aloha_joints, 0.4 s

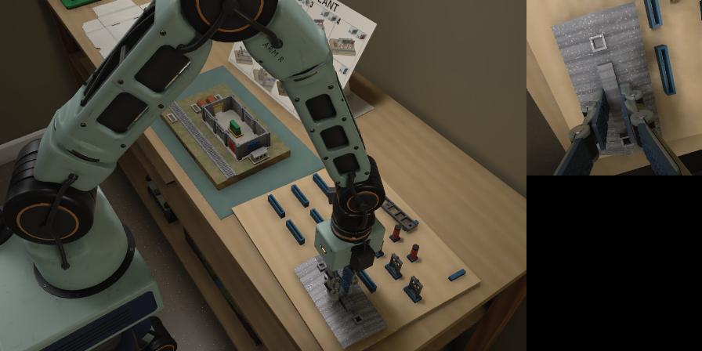R joints 26 37 -2 120 3 22 -112, 394 -187 51, 0 0 -100, 99 -13 0, 15. Torso joints 424. Base. Camera 22 -524 871, 37 58 -73, 83 -55 -2
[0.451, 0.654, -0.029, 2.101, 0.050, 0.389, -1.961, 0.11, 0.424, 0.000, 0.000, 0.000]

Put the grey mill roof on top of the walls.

[0.450, 0.623, -0.030, 2.106, 0.047, 0.414, -1.958, 0.00, 0.424, 0.000, 0.000, 0.000]
